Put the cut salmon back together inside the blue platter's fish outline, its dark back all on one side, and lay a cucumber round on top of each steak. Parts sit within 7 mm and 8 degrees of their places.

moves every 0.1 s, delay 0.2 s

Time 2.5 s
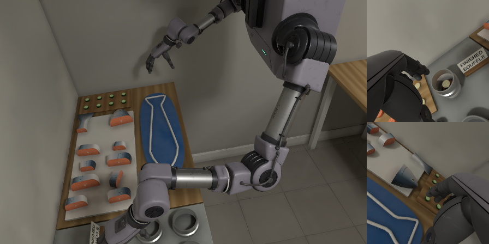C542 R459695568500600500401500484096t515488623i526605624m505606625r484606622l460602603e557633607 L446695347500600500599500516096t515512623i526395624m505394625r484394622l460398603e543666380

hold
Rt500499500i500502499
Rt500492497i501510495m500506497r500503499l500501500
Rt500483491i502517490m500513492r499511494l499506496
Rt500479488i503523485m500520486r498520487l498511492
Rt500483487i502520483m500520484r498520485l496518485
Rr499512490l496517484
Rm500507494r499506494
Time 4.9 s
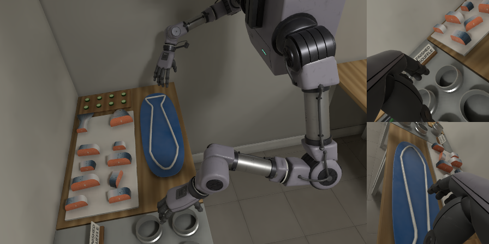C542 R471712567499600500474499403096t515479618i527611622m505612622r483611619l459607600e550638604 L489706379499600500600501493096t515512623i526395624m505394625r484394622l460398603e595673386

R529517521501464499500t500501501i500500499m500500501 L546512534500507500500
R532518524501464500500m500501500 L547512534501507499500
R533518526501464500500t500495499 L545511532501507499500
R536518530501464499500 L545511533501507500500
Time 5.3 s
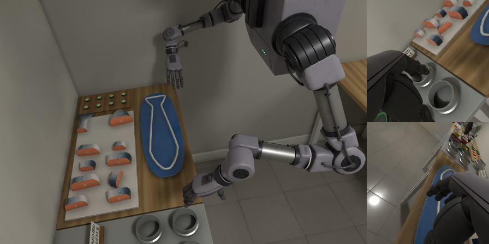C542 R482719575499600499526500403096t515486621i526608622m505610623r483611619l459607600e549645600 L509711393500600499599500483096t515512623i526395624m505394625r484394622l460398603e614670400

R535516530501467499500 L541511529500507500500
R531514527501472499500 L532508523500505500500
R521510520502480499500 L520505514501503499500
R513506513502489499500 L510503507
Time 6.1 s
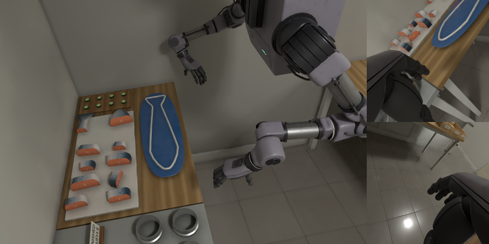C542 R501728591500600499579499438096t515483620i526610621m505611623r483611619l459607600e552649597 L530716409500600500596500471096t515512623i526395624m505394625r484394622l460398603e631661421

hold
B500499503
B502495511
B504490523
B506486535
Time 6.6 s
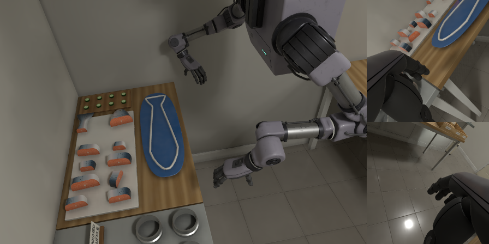C542 R500728591500600500579499438096t515483620i526610621m505611623r483611619l459607600e550649597 L531716409500600500596500472096t515512623i526395624m505394625r484394622l460398603e631661422

B507482545
B509478554
B511474564
B512471571
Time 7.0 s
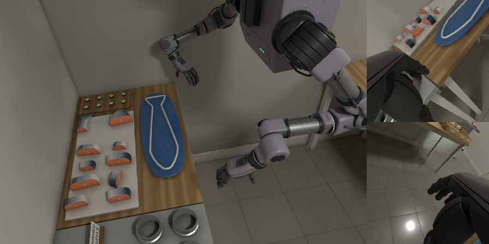C542 R482728587500600500586499449096t515483620i526610621m505611623r483611619l459607600e531649600 L536716410500600500599500484096t515512623i526395624m505394625r484394622l460398603e633661436

B513469577
B514469578
B515468580
B515468580
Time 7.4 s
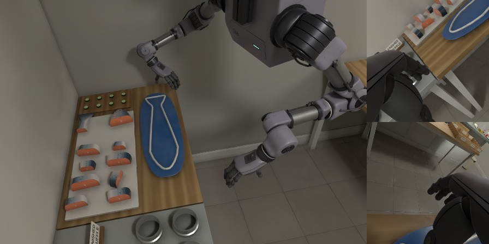C542 R455728577501600500594500467096t515483620i526610621m505611623r483611619l459607600e497649598 L542716414500600500600500503096t515512623i526395624m505394625r484394622l460398603e632661461

B514468580
B513470574
B512471571
B511475563
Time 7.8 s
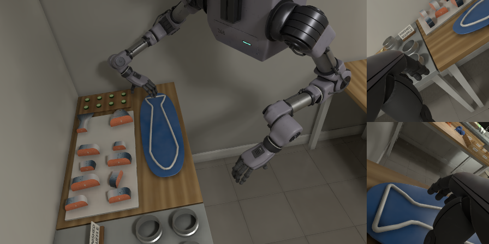C542 R426728558501600500599499489096t515483620i526610621m505611623r483611619l459607600e463649589 L548716420500600500596500527096t515512623i526395624m505394625r484394622l460398603e626661486

B509478555
B508482545
B506485536
B504490525
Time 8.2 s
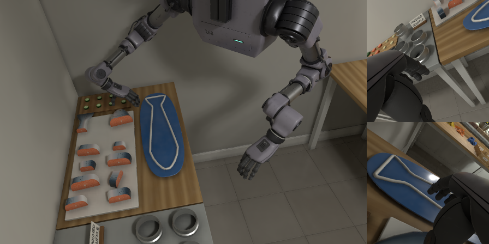C542 R407728540501600500600499507096t515483620i526610621m505611623r483611619l459607600e440649577 L552716425500600500590500543096t515512623i526395624m505394625r484394622l460398603e617661503

B502495513
hold
hold
hold
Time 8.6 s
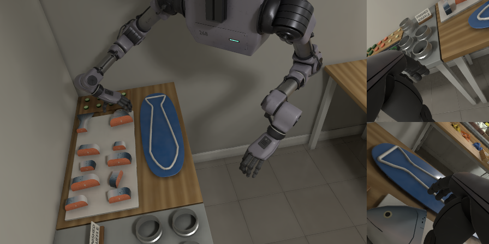C542 R402728532501600500599499514096t515483620i526610621m505611623r483611619l459607600e433649573 L553716427500600500587500549096t515512623i526395624m505394625r484394622l460398603e614661508

hold
hold
R500500504
R500501507500501500500
R499504509
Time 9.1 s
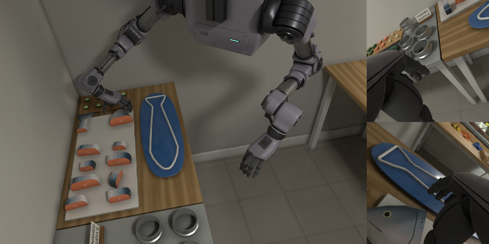C542 R402728533500600500599500513096t515483620i526610621m505611623r483611619l459607600e433648574 L553716427500600500587500549096t515512623i526395624m505394625r484394622l460398603e615661507

R499509509500501501500
R500519506
R501528502
R501532499
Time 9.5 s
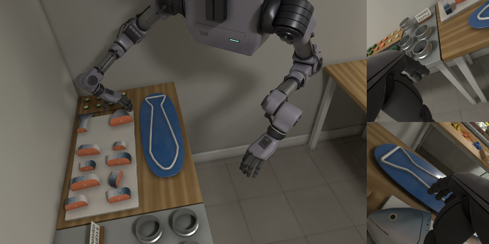C542 R401731536500600500599500512096t515483620i526610621m505611623r483611619l459607600e435650574 L553716427500600500587500549096t515512623i526395624m505394625r484394622l460398603e614661507

R500530499t500501501i500501500m500498501r500500501l500499501
R500522500t500504503i500498502m500495503r500496502l501496503
R501515500i500497502r500495503
R500506500t500505502i499494503m500495501r501495502l501496503
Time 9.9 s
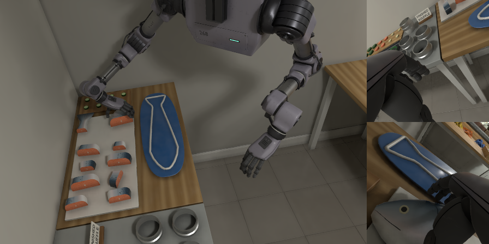C542 R402744536500600500599500512096t515484621i527611622m505609624r483610620l460605601e439660565 L553716427500600500587500549096t515512623i526395624m505394625r484394622l460398603e614661507

Rt500505502i499494502m500494500r500496501
Rt499500500m500499500r500495500l501497502
Rt500499500i500498501m500501500r500495500l501497502
Ri500497501r501494500l501497502
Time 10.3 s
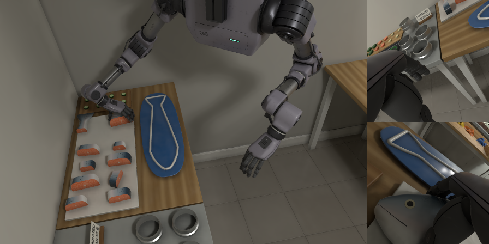C542 R402746536500600500599500512096t515487623i526604625m505606625r484605622l460602603e440661564 L553716427500600500587500549096t515512623i526395624m505394625r484394622l460398603e614661507

Ri499493501r501494500l501497502
Ri499495500r501494500l501496502
Rr501494500l501496502
Rt500513504i500498501m500497501r500501500l500499500
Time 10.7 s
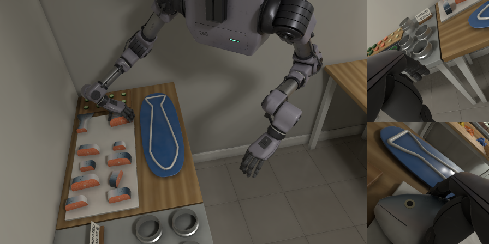C542 R402746536500600500599500512096t515485622i525598626m505607625r485597621l462596606e440661564 L553716427500600500587500549096t515512623i526395624m505394625r484394622l460398603e614661507

Rt500523505i500492502m500494501r500503500l500501499
Rt500530505i499486502m500492501
Rt501525504i499485502m500490501r500499501
Rt501523503i499482501m500487501r500494501l500502499
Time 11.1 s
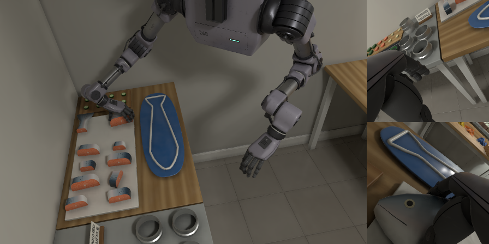C542 R402746536499600500599501512096t515492624i525599626m505607625r485599621l462593608e440661564 L553716427500600500587500549096t515512623i526395624m505394625r484394622l460398603e614661507

Rm500487501
hold
hold
hold
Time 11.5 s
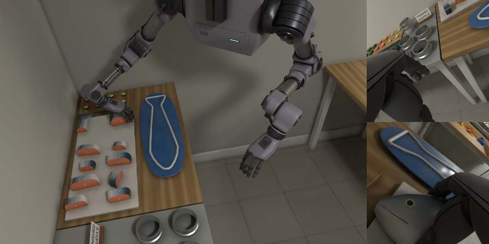C542 R402746536499600500599501512089t515495625i525595626m505604625r485595622l463591608e440661564 L553716427500600500587500549096t515512623i526395624m505394625r484394622l460398603e615661507

R500497500
R500491500
R499479500
R498468500
R499464499500503500500
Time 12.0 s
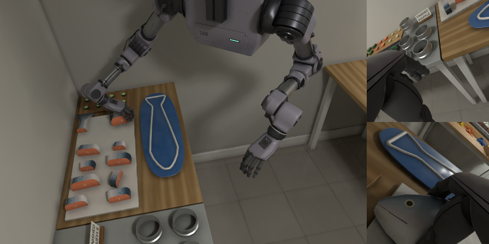C542 R402740536499600500599501512089t515495625i525595626m505604625r485595622l463591608e439658567 L554716427500600500587500549096t515512623i526395624m505394625r484394622l460398603e615661507

R500466497500507499500
R502477494500514499500
R503489490500522500500
R505496486500530500500
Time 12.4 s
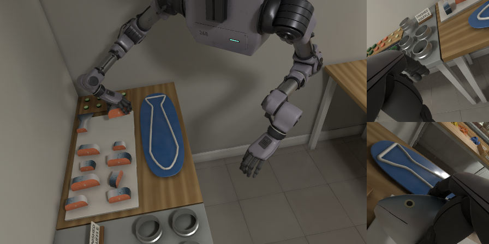C542 R402729535499600500600501502089t515495625i525595626m505604625r485595622l463592608e432645577 L553716427500600500587500549096t515512623i526395624m505394625r484394622l460398603e615661507

R505498484500534500500
R505499484499536499500
R505499484499536500500t502520503r499499500
R505499484500536500500
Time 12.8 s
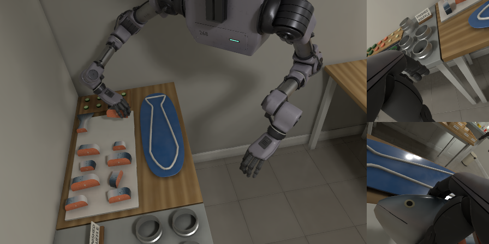C542 R405729528500600501587500450089t515495625i525595626m505604625r485595622l463592608e430636582 L553716427500600500587500549096t515512623i526395624m505394625r484394622l460398603e615661507

R505499483500535500500t502521503i499484501m500489501r499497500l500501500
R505499483499536500500
R505499484499535500500
R504500485500534500500
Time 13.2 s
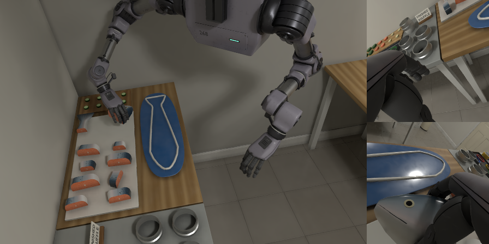C542 R407728521501600501551501414089t516495625i525595626m505603626r485594622l462592608e427625586 L553716427500600500587500549096t515512623i526395624m505394625r484394622l460398603e615661507

R504500486500532501500
R505499486500530501500
R505499486499528500500t500521503i499484501r499498500
R505499485499528501500
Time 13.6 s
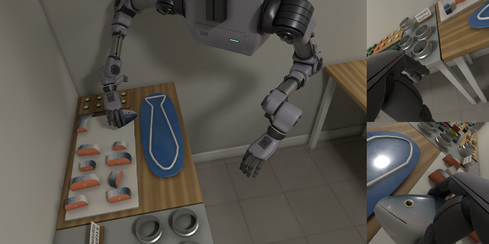C542 R409729516501600502513502401089t516495625i525595626m505603626r485594622l462593608e431623591 L553716427500600500587500549096t515512623i526395624m505394625r484394622l460398603e614661507

R505499484499531501500
R505498483499535501500
R505499482499536501500
R504499482500536502500t500520503i500484501r499498500
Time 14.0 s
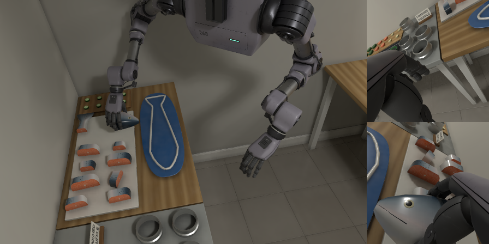C542 R412728509502600501462501407089t515495625i525594626m505603626r485594622l462593608e450640595 L554716427500600500587500549096t515512623i526395624m505394625r484394622l460398603e614661507

R505499482500536502500i500484501r499498500
R505498482500537501500i500484501r499499500
R505499483500536501500i500484501r499499500
R505499483501535501500i500484501r499499500
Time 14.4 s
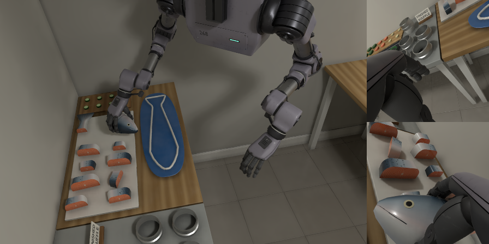C542 R414728503501600500425501434089t515495625i525594626m505603626r485594622l462593608e475660586 L554716427500600500587500549096t515512623i526395624m505394625r484394622l460398603e614661508

R506499483501536501500i500484501r499498500
R505499484500534500500i500484501r499498500
R504499486500527500500i500484501r499498500
R503499490501519501500i500484501r499499501
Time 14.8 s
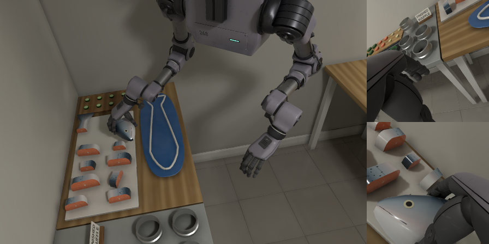C542 R416729496501600499401501483089t514495625i525594626m505603626r485594621l462593608e493674565 L554716427500600500587500549096t515512623i526395624m505394625r484394622l460398603e614661508

R501499495501511501500t501520503i500484501r498499501
R500499498i500484501r498498500
Ri500484501r498498500
Ri500484501r498498500
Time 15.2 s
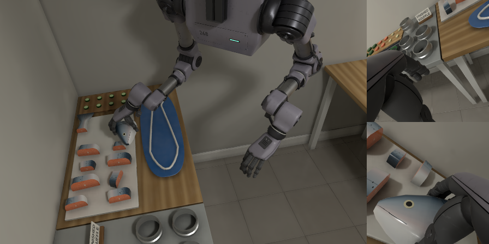C542 R417728494500600500400500496089t515495625i525594626m505603626r485594622l462593608e497677555 L554716427500600500587500549096t515512623i526395624m505394625r484394622l460398603e614661507

Ri500484501r498498500
R500499500i500484501r498498500
Ri500484501r498499500 B500501500
Ri500484501r498499500 B499509499
Ri500484501r498498500 B497522499
Ri500484501r498498500 B494537498
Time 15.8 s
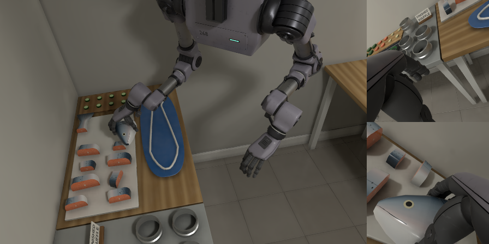C542 R417728494500600500400500496089t515495625i525594626m505603626r485594622l462593608e498677555 L554716427500600500587500549096t515512623i526395624m505394625r484394622l460398603e615661507

Ri500485501r498498500 B492549498
Rt502520503i500485501r498498501 B491557497
Ri500485501r498498501 B491560497
Ri500484501r498498500 B491561497
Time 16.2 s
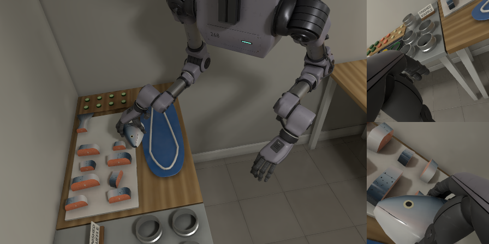C542 R432728487500600500400500497088t515495625i525594626m505603626r485594622l462593608e515677547 L568716420500600500588500548096t515512623i526395624m505394625r484394622l460398603e632661498

Ri500484501r498499500 B492555498
Rt500520503i500484501r498499500 B493547498
Ri500484501r498499500 B494535498
Ri500484501r498498500 B496521499
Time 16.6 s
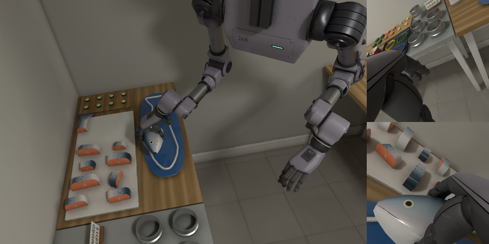C542 R456729476500600500400500497088t516495625i525594626m505602626r485594622l462593608e537677536 L592716407500600500588500548096t515512623i526395624m505394625r484394622l460398603e654661487

Ri501484501r498498500
Ri501484501r498499500
Ri501484501r497499500
Ri501484501r497499500
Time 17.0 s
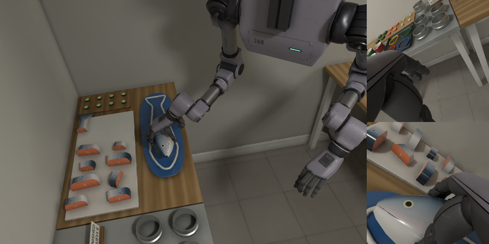C542 R461729474500600500400500498089t515494625i525594626m505602626r485593622l462593608e542677534 L597716405500600500588500547096t515512623i526395624m505394625r484394622l460398603e659661484

Ri501485501r497499500
Ri501485501r497499500
Ri501485501r497498500
Ri501485501r497498500
Ri501485501r497499501
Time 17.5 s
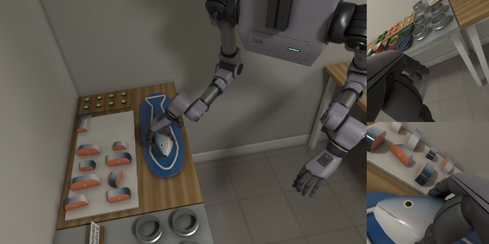C542 R461728474500600500400500498089t515494625i525594626m505602626r485594622l462593608e542677534 L596716405500600500588500547096t515512623i526395624m505394625r484394622l460398603e658661484

Ri501485501r497499501
Ri501485501r497499500
R500503500i501485501r497498500
R500508500499501499500i501485501r497499500
R499517500499501498500i501485501r497499500
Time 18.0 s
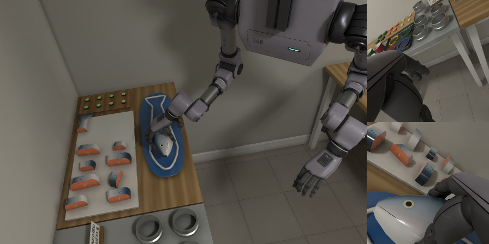C542 R461729474500600500400500498089t515494625i525594626m505602626r485594622l462593608e542677534 L596716405500600500588500547096t515512623i526395624m505394625r484394622l460398603e659661484

R498525500498501498500i501485501r497499500
R499528500498502498500i501485501r497499500
R500525501498502498500i501485501r497499500
R500517499i501485501r497499500
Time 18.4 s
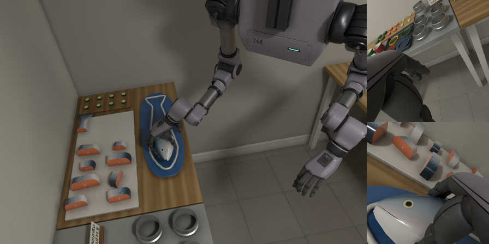C542 R460739474503600498400503500089t515494625i525594626m505602626r485594622l462593608e540678533 L596716405500600500588500547096t515512623i526395624m505394625r484394622l460398603e659661484

R499510498t500518503i501487501m500492501r498499500
R500503497t500507501i501495500m500497500r499500500
R500501499t501500500i500501500m500499500
R500500500t500499500m500501500r500501500l500501500
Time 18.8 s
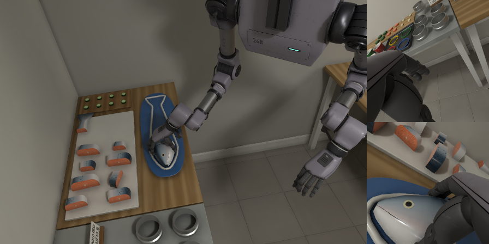C542 R460744473504600497400504500090t515494625i525594626m505603626r485594622l462593608e539678532 L596716405500600500588500547096t515512623i526395624m505394625r484394622l460398603e659661484

hold
Rt500501500i500501500m500501500r500502500l500501499
Rt500499500i500502501m500502500r500503500l499503499
Rt500494497i500504500m500506497r499509500l499506498
Rt500489494i501513495m500509495r499513498l497513493
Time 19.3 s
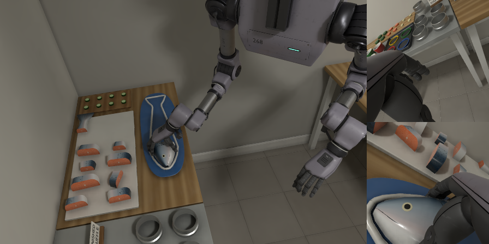C542 R460744473504600497400504500095t515492624i525597626m505606626r485595622l463592608e539678532 L596716405500600500588500547096t515512623i526395624m505394625r484394622l460398603e659661484

Rt501488494i502516493m500511493r498518494l497515491
Rt500491496i501512494r499513494
Rt500496499i501507496m500503498l498507495
Rm500500501
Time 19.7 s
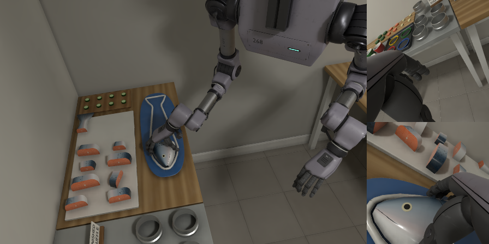C542 R460744473504600497400504500096t515479618i527612621m505616619r483613618l459607600e539678532 L596716405500600500588500547096t515512623i526395624m505394625r484394622l460398603e659661484

Rt500500499m500499501
R500499500
R500493500
R500485500
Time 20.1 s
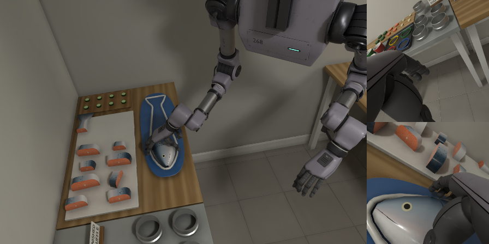C542 R460744473504600497400504500096t515477618i527616618m505617619r483617616l458611597e539678532 L596716405500600500588500547096t515512623i526395624m505394625r484394622l460398603e659661484

R499475500
R498467500t500499500l500501499
R490469500500501500500t500495498i500504497m500504497r500504497l499504497
R480477501t500493496i501507494m500507494r499507494l498507494
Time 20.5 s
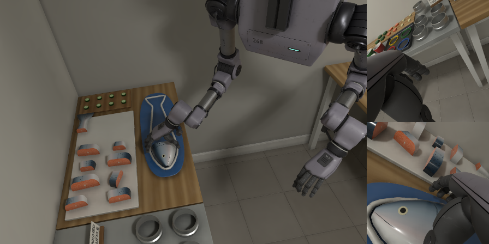C542 R460735473504600497400504501096t515477617i527616618m505617619r483617616l458612596e540678534 L596716405500600500588500547096t515512623i526395624m505394625r484394622l460398603e659661484

R465488501501501500500t500490492i501510492m500509492r499507494l498507493
R453496502501501500500m500507494r499507494l499505495
R446499502501502501500l499504496
R443499503501502502500
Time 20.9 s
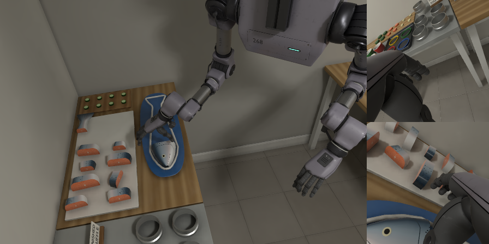C542 R450729473504600497400504502096t516479618i528625611m505625612r482624610l457618590e525678535 L596716405500600500588500547096t515512623i526395624m505394625r484394622l460398603e659661484

R443500503501502502500
R441500503501502502500
R441500503501502501500t500498498
R443500502501502501500
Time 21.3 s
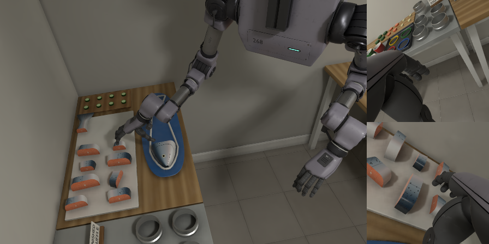C542 R426729475502600499400503505096t515467610i528627610m505628610r482628607l456620588e504675533 L596716405500600500588500547096t515512623i526395624m505394625r484394622l460398603e659661484

R448500502501502502500
R455500502
R468500501
R482500501501501501500
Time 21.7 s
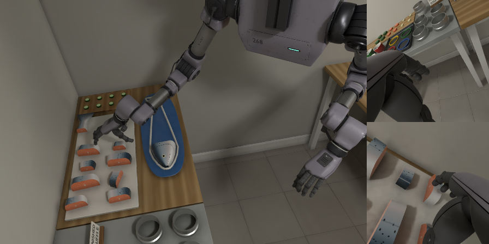C542 R402729475501600500400501508096t515466609i528627610m505628610r482628607l456620588e490671523 L596716405500600500588500547096t515512623i526395624m505394625r484394622l460398603e659661484

R493501500
R498501500500500501500
hold
R501500500
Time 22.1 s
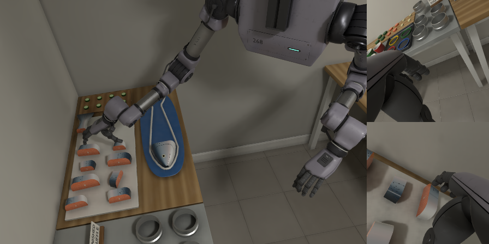C542 R395728476501600500400501509096t515466609i528627610m505628610r482628607l456620588e487670520 L596716405500600500588500547096t515512623i526395624m505394625r484394622l460398603e659661484

hold
B501495508
B503486524
B506475542
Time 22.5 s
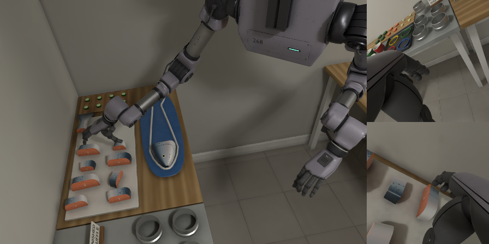C542 R395728476500600500400500508096t515466609i528627610m505628610r482628607l456620588e486670520 L596716405500600500588500548096t515512623i526395624m505394625r484394622l460398603e658661485

B508466556
B509463563
B509465560
B507471549
